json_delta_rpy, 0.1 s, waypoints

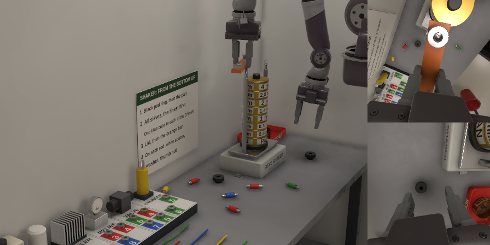R 322 -105 140, 13 5 -99, 97 19 14, 56. L 443 133 370, 1 0 -100, -96 -27 -1, 27. Base. Camera -358 1722 776, 51 -80 -32, -85 -53 -1

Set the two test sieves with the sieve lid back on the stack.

{"right": {"position": {"x": -6.4, "y": -32.6, "z": -46.3}, "rotation": {"roll": -3.2, "pitch": 6.6, "yaw": 27.0}}, "left": {"position": {"x": 2.8, "y": -30.2, "z": -0.5}, "rotation": {"roll": -0.2, "pitch": 0.0, "yaw": -4.3}, "grip": 0.20}, "base": {"forward": 0.0, "left": -0.3, "turn_left": 0.0}}
